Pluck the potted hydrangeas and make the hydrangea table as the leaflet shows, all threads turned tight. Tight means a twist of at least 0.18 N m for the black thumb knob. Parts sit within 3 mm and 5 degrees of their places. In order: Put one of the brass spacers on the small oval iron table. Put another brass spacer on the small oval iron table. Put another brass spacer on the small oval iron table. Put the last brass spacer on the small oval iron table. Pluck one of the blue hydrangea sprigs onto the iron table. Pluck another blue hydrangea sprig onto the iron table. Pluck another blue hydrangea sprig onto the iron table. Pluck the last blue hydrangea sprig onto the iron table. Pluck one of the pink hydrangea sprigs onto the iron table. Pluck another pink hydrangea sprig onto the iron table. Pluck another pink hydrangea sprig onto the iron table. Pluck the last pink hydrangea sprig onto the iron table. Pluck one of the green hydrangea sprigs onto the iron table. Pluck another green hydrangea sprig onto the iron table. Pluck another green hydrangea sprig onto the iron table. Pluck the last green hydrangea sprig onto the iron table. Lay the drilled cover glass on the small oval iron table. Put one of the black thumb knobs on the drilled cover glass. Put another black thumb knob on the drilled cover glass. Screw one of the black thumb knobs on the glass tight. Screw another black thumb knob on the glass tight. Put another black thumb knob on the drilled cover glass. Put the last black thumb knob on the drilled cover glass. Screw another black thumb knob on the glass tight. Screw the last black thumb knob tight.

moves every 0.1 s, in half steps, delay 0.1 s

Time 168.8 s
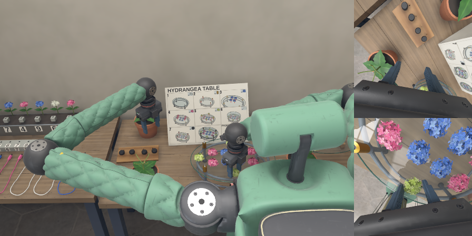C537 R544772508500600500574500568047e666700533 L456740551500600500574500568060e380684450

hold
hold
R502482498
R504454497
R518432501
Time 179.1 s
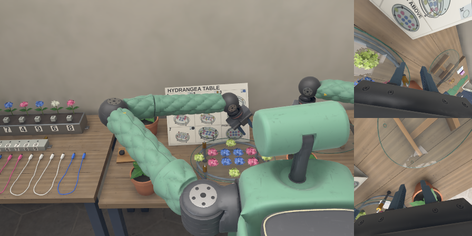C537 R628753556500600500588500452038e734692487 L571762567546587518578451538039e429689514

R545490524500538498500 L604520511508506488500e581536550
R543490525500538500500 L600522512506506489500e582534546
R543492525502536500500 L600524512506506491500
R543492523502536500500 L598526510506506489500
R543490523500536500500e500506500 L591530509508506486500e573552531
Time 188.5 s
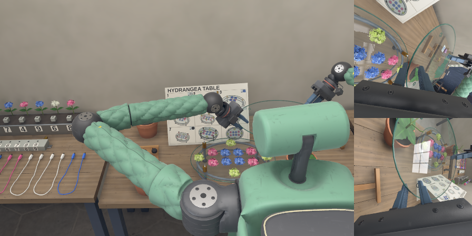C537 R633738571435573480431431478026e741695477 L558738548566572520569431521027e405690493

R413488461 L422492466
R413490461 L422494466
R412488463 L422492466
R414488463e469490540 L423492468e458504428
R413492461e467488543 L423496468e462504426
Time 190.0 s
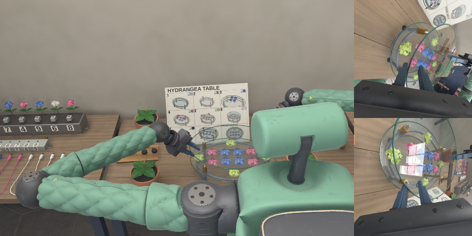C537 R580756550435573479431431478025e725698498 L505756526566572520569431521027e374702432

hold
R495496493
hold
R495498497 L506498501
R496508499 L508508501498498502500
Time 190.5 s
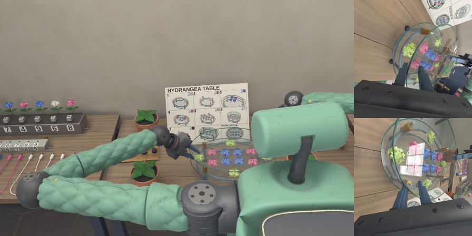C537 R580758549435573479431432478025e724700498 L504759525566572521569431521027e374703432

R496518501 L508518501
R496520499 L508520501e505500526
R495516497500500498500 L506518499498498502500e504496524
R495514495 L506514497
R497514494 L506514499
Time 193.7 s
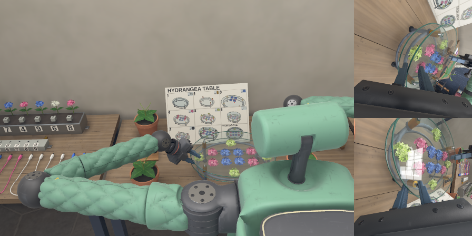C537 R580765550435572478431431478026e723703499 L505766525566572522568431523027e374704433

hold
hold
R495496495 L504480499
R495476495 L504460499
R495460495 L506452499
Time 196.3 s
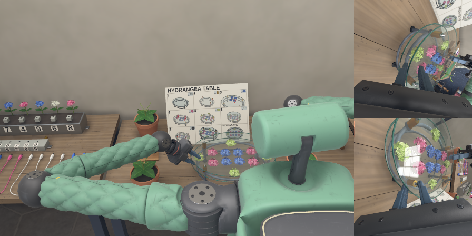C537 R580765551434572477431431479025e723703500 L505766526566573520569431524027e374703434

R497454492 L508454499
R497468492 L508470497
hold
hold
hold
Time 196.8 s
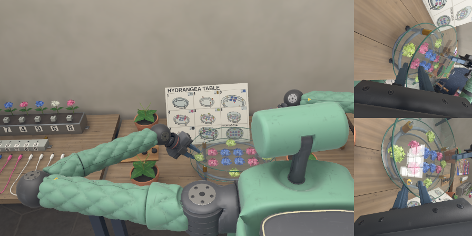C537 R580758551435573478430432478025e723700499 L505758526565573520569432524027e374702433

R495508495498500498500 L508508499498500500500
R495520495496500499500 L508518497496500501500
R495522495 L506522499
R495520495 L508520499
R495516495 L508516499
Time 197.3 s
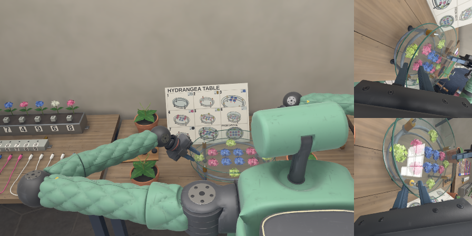C537 R580762551436573476430432479025e723701500 L505762526565573519569432525027e374703433

R495512495 L508512499
R495512495 L508512499
R495516495 L506514499
hold
L506502501
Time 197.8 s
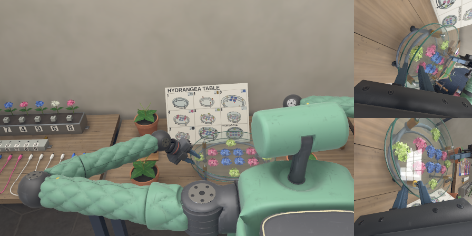C537 R580765551435572476431431479026e723704500 L505767526566572520568431525027e374704434

R495516495
hold
hold
R497510496 L504498499
R497502496 L502500500
R500498498 L502500498
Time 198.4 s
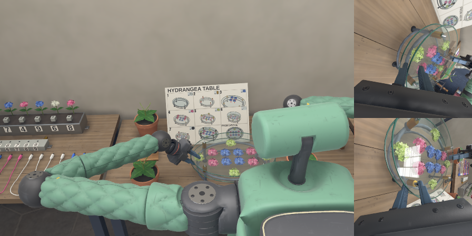C537 R580765551434572476431430480026e723704500 L505767526566573520568431525027e374704434

R502496500 L502500498
R504496501
R508496501500500500510
R508494501500500500507
R508494501
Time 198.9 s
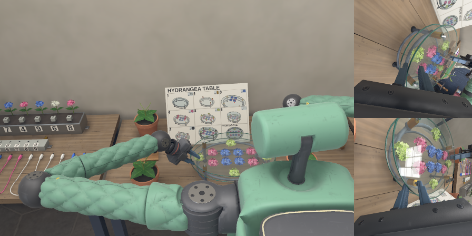C537 R580765551436573476430431480023e723704500 L505767526566572519568431525027e374704434

R508498499
R508500499
R506498499
hold
hold
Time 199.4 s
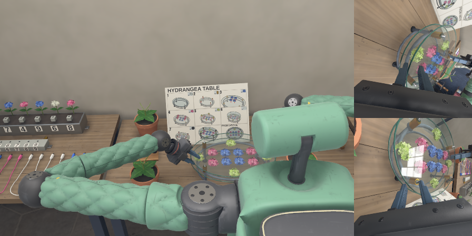C537 R582765552436573476430432480030e724703499 L505767526566573519568431525026e374704434

hold
hold
hold
R506500499
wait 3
R504496497500500500503 L499500496498500502510
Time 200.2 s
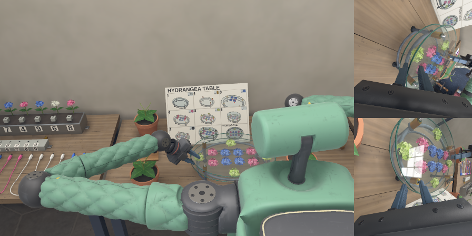C537 R583765552436573476430431480030e724704499 L505767526566573519568431525026e374704434

R508494499 L495496495498500502506
R513488502e498492502 L491492494
R517482503 L486484492e497490496
R523474506 L480474491
R530466507502498500506 L476466492498498502500
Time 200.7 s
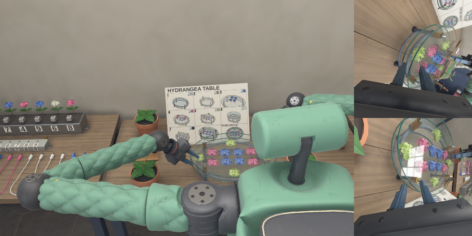C537 R585763552436573476430432480033e725701498 L502766525566573519568432525032e374704431

R535470500508488497500 L479476498495492507500
R535470491513478492500 L483482509492486512507
R539470489514472489500 L479494520488482514500
R541468488516470489500 L469506530485478517500
R543468488517470491500 L457516543483476519500
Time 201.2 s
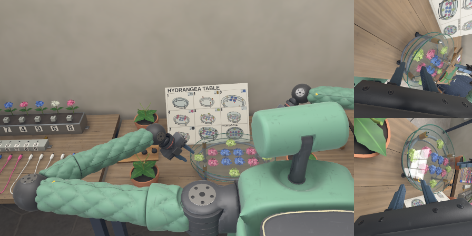C537 R594755552443578473431437465039e728697495 L496761527558579520570439536039e373701429

R542468486517470491500 L451520552486476521500
R542466486516470489500 L442524560487478519500
R542466486516470489500 L435526567487478519500
R543468488516470489500 L437528565487478519500
R543468488516470489500 L442526560487478519500e517494558
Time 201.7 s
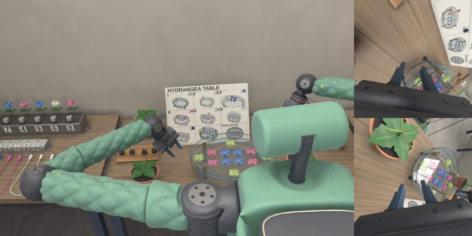C537 R605747549459587473439452437039e730691491 L481767542539590519569458559039e375701439

R543466490516470489500e498486498 L445524555485476519500e519492559
R543466490516470489500e504480491 L449522552485476519500e520494565
R541468488516472489500 L448522550485476519500e522500561
R541462490516470489500 L448520550486474521500e527494566
R543466488516470489500 L448522550486474521500
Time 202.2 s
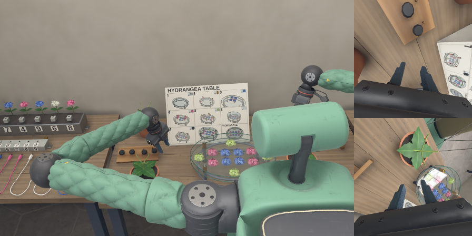C537 R616738547476594478456469416039e733684487 L466775558520597512559479578039e380699451

R543468490517470491500 L450522548486476521500
R541468490517470491500 L455518541487480519500
R541464490516470489500 L465512533488484514500
R541464490516470489500 L483506517493490507500
R541466490516472489500 L494500503
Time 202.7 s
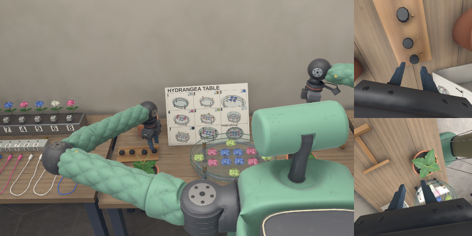C537 R627729545490599488480487403039e737680480 L453781570502600500544499590039e385699465

R539468491514474489500 L502494498502500502500
R533470492513476492500
R520482496509486494500 L502496498
hold
R502500500500500500500
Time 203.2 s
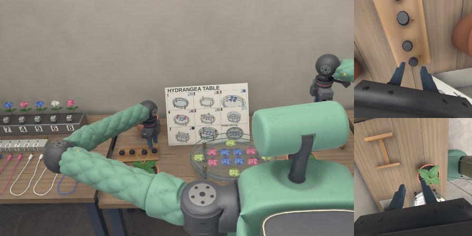C537 R636722543500600500502500400039e741678474 L452781571500600500542500591039e386699466

L502498500
hold
R501496496
L504494497
R501496496 L504494497
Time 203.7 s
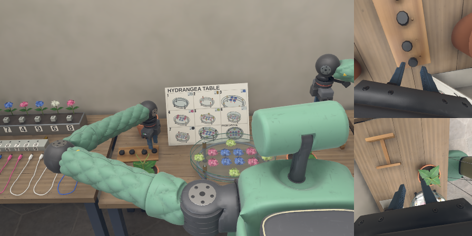C537 R636722543500600500502500400039e741678474 L452781571500600500543500591039e386699466

hold
hold
hold
L502512498
L502528498
L502536498e510510523
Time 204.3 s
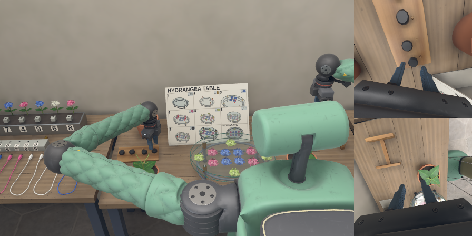C537 R636722543500600500502500400039e741678474 L452783571500600500542500591039e386699466

L502534500e510508521
L502526498e510508519
L501518496
L502506498
hold
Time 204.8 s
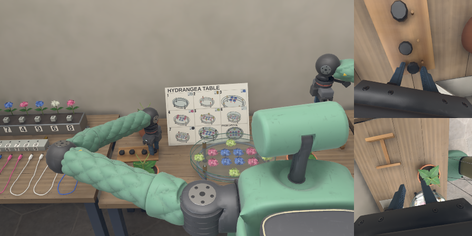C537 R636722543500600500502500400039e741678474 L452791571500600500543500591039e387701468

hold
L500496498500500500461
hold
hold
hold
hold
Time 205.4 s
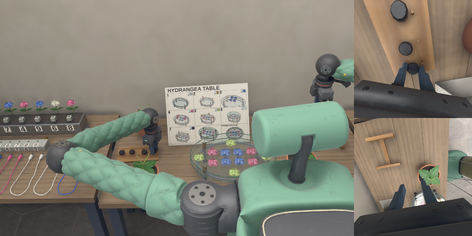C537 R636722543500600500502500400039e741678474 L452791571500600500543500591028e387701468

hold
R502498498500458500500e494500509 L502468498
R502498498500416500500 L504436497
R502496498500404500500 L511412496
R504498497500402500500e498510509 L528400495
R502498498500400500500 L553406490500496500500
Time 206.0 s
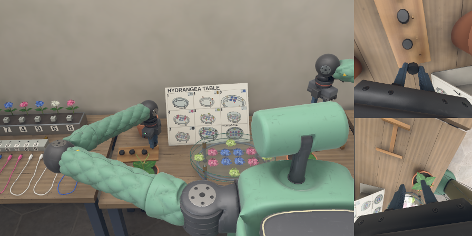C537 R636722543500600500557500418039e741680474 L454778570500600500542499591028e386698466

R502498498500402500500 L575422486498494500500e521470537
R502500498498402500500 L591444485498494500500
R502498500500400500500e498510509 L603458483500494500500
R502498498500402502500 L608474480500494500500
R501496496500400500500e496508509 L610480480500492500500
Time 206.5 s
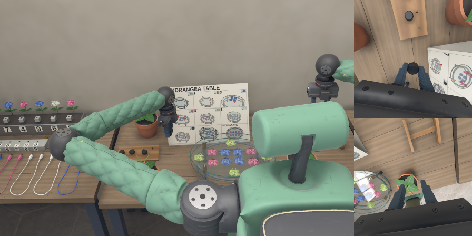C537 R636722543500600500600500498039e741682475 L476761567500600500538500593028e390692473

R502498498500402500500 L608486480500492500500
R500496498500406500500 L610486480500494498500e549488566
R502498498500442500500 L608488480500494498500e553488567
L606488480500494500500e558490569
L610488480500494500500e564490571
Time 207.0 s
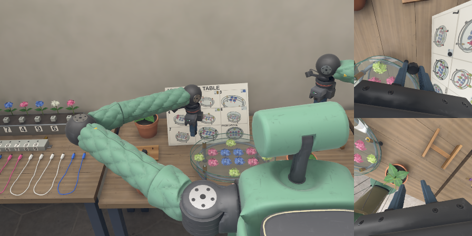C537 R636722543500600500576500564039e741684475 L507758562500600500531500595028e401688489

L608488480500494500500e566494569
L610486480500494500500e572492570
L608488478500494498500e576494567
L606488480502492498500e577494563
L608488480502492498500e581496562
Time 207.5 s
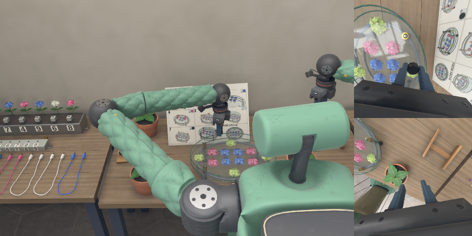C537 R636722543500600500577500564039e741684475 L537756557500600500525500597028e419684506

L604488481500494500500e587500561
L606488480500494500500e590496559
L606488480500494500500e591494554
L600488479500494498500e590500548
R495496497 L582490483500494498500e578502538
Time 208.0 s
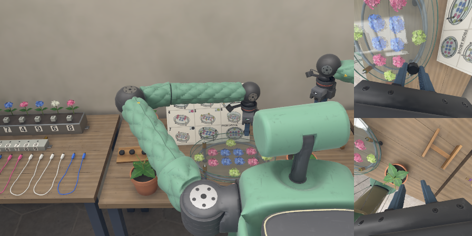C537 R636722543500600500577500564039e741684475 L566753552499600500519500598028e443681522

L561492487
L529494493
hold
hold
L498498498
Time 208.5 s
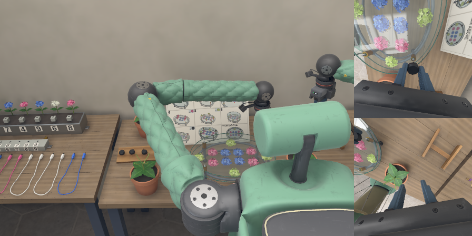C537 R636722543500600500577500564039e741684476 L577752550500600500517500599028e454680527

hold
hold
R498498498 L498498498
R496498501 L496498499
hold
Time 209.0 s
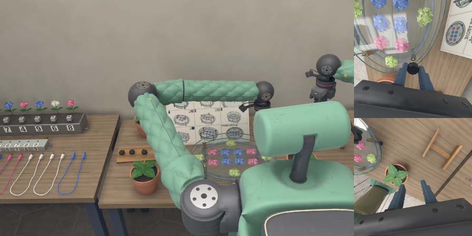C537 R636722543500600500577500564039e741684476 L578752550500600500517500599028e454680527

L496498499
hold
hold
L500516498
L498532498
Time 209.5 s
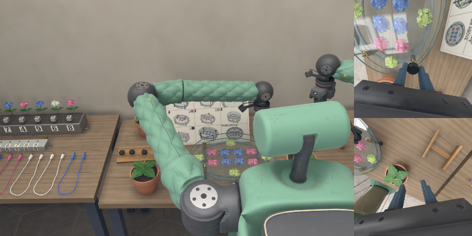C537 R636722543500600500577500564039e741684476 L577753550500600500517500599028e454680527

L498536498
L498532498
R497496496 L500522498
L499512496
L497508496
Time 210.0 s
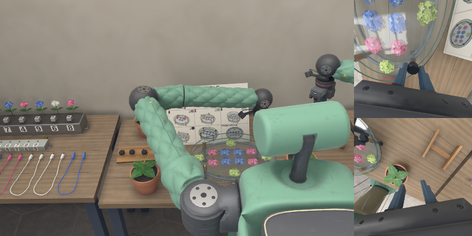C537 R636722543500600500577500564039e741684476 L577762550500600500517500599028e454686528

L498508498
L498504498e511502504
Le507500503
hold
hold
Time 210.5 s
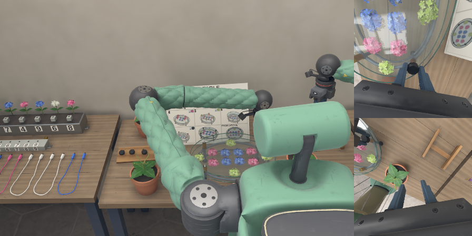C537 R636722543500600500577500564039e741684476 L577763550500600500517500599028e455686528

L498502498500500500511
hold
hold
L498500498
L498480498
L497452496
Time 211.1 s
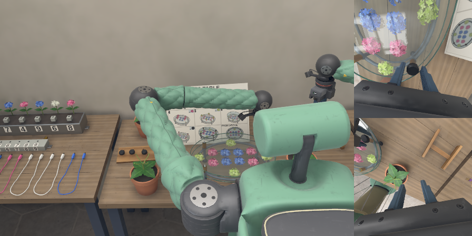C537 R636722543500600500577500564039e741684476 L577763550500600500517500599039e455686528

L484432499
L460420503500502500500
L430432507500506500500e444476470
L405462512500508500500e426492461
L393490514500510500500e419508456
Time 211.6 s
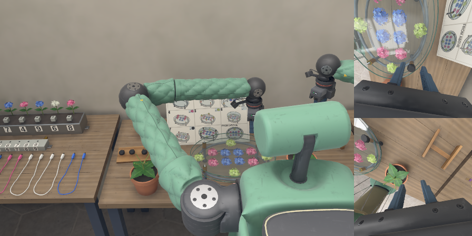C537 R636722543500600500577500564039e741684476 L566747552500600500520500598039e446679523

L389508515500510500500e420520454
L394518511500508500500e426526455
L392524512500508502500e426524451
L393524514500508502500e434524451
L395522513500508500500e436526449
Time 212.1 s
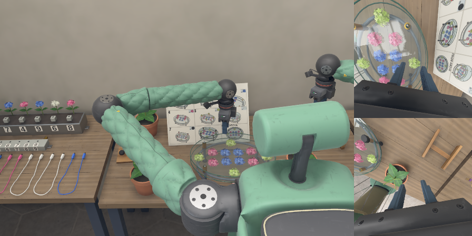C537 R636722543500600500577500564039e741684476 L537751556500600500528500596039e423682509

L393524514500510500500e437526447
L391524514500510500500e441526446
L392524512500508500500e447526447
L391524514500508500500e449520444
L397522513500508502500
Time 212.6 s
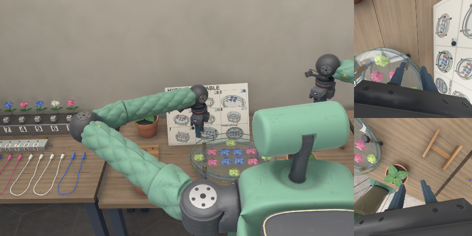C537 R636722543500600500577500564039e741684476 L508758560501600500536500593039e404688492

L397522513500510502500
L395524513500510500500
L393524514500508500500e467520453
L392524512502508500500e471510454
L397524513502508502500
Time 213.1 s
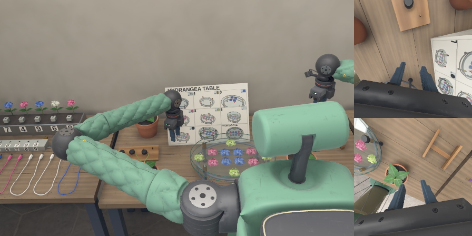C537 R635722543500600500577500564039e741684476 L478765564501600500544500590039e392693475

L395524513500508502500
L397524513500506500500
L399528513500506500500
L401532512500508502500e490512481
L418536509500510502500e494508487
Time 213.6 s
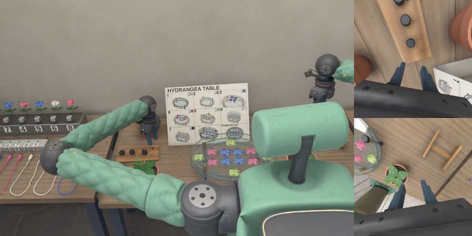C537 R635722543500600500577500564039e741684476 L450774568501600500551500586039e384697462

L446540506500510502500e500512502
L474530503500508500500e503512508
L494510501e504504509
hold
hold
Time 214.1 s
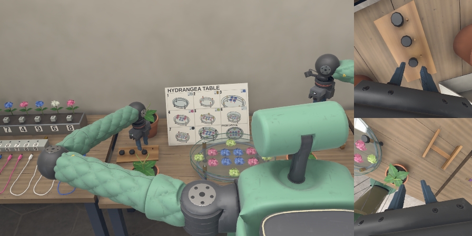C537 R635722543500600500577500564039e741684476 L439781570501600500556500583039e383699459

L502496498
hold
hold
L504496499
hold
L504494497
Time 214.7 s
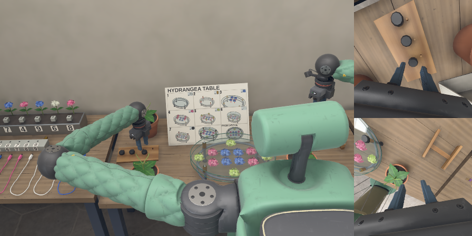C537 R635722543500600500577500564039e741684476 L439781570500600500556500583039e383699459

hold
hold
L502512498
L502528498
L502536500
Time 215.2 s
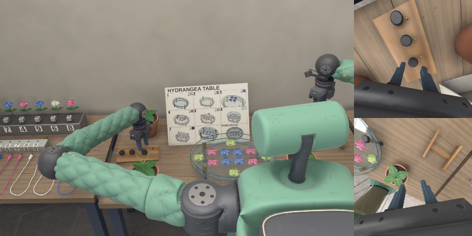C537 R635722543500600500577500564039e741684476 L440783570500600499556500583039e383699459

L502532500
L502526498
L502518498
L502508498
hold
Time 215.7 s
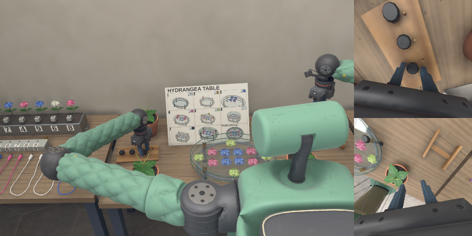C537 R635722543500600500577500564039e741684476 L440791570500600500556500583039e384702461

hold
L502496498502500502461
hold
L502496498500500500500
hold
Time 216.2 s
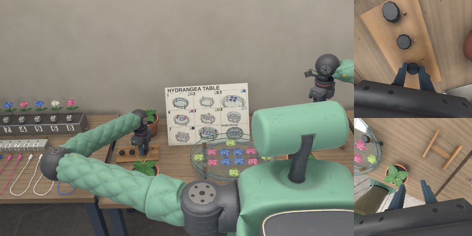C537 R635722543500600500577500564039e741684476 L440792570500600500556500583028e383702461

hold
hold
R480508500500494500500 L505472495500498500500
R456522504500490500500 L514446489500496500500e501484506
R436532506500486500500 L536436473500490500500e500482498
R420540507500482500500e450504568 L559438455500482500500e498484500
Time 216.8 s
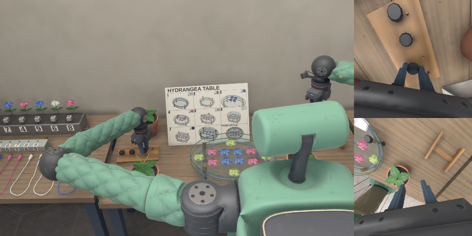C537 R631725544500600500574500567039e738684480 L441787569500600500555500584028e383701460

R414544508500480500500 L573448444500482500500
R416540509500482502500 L577454443500486500500
R412544508500480502500 L582460438500486500500
R416542507502480500500 L578464439498488500500
R414542508502482500500e429516568 L580466438498486498500e507488517
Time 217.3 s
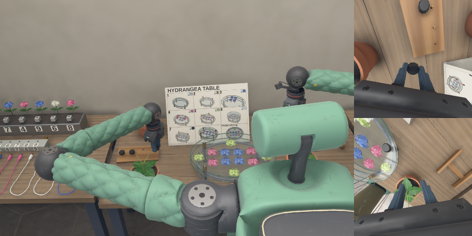C537 R607737547500600499561500579039e724687498 L460773555500600501542499591028e382697457

R414544508500482502500e425516565 L582466438500484498500
R416542509500482502500e426522561 L580466438500484500500
R418540507500482502500e427522556 L582466438500484500500
R436530506500484500500e439518544 L582464440500484500500
R454522504500488500500 L584466436498484500500e518488539
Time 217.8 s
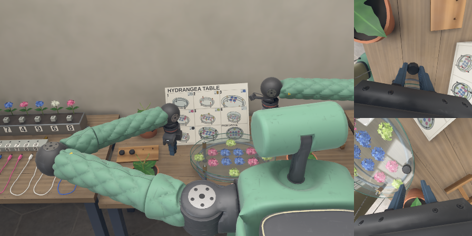C537 R584749550500600500547500589039e705690514 L481765538500600501528499596028e383694460

R478508500 L580466438498484498500e522484543
R493500497 L584464438500484498500e525480546
L582468438500484500500
L578468441500484500500
L564472451500486500500
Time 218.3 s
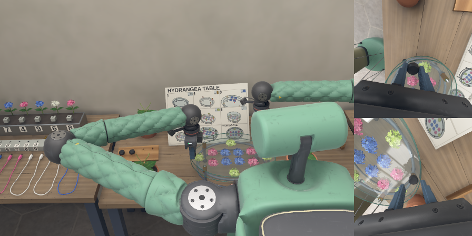C537 R577752550500600499542500591039e699692518 L503756522500600501513499599028e389690470

L546480463498490498500
L523488481
L509494492500498500500
hold
hold
